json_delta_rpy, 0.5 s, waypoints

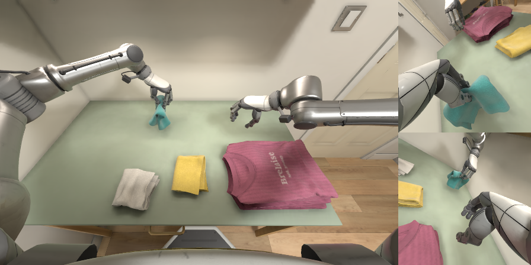R 547 -174 918, 10 14 -98, 56 81 18, 45, tips 14 20 134, 24 82 135, 6 82 135, -11 83 132. L 673 173 907, 0 10 -100, -2 100 10, 7, tips 16 -33 135, 26 -55 136, 4 -57 136, -11 -53 132. Base. Head 0 49. Camera 134 -1 1325, 66 0 -76, 0 -100 0

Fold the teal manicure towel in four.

{"right": {"position": {"x": -0.2, "y": 0.2, "z": 0.1}, "rotation": {"roll": -0.1, "pitch": 0.0, "yaw": 0.0}, "thumb": {"thumb_x": -0.1, "thumb_y": -0.2, "thumb_z": 0.0}, "index": {"index_x": 0.1, "index_y": -0.1, "index_z": -0.2}, "middle": {"middle_x": 0.0, "middle_y": -0.1, "middle_z": -0.2}, "ring": {"ring_x": 0.0, "ring_y": 0.2, "ring_z": 0.0}}, "left": {"position": {"x": -43.9, "y": 0.2, "z": 47.6}, "rotation": {"roll": -4.6, "pitch": -0.1, "yaw": 0.0}, "grip": 0.00, "thumb": {"thumb_x": 5.1, "thumb_y": -41.5, "thumb_z": -18.0}, "index": {"index_x": -7.0, "index_y": 22.9, "index_z": -11.0}, "middle": {"middle_x": 2.0, "middle_y": 14.0, "middle_z": -7.0}, "ring": {"ring_x": 0.1, "ring_y": 1.7, "ring_z": -0.8}}, "base": {"forward": 0.0, "left": 0.1, "turn_left": 0.0}, "head": {"pan": -0.1, "tilt": 0.0}}
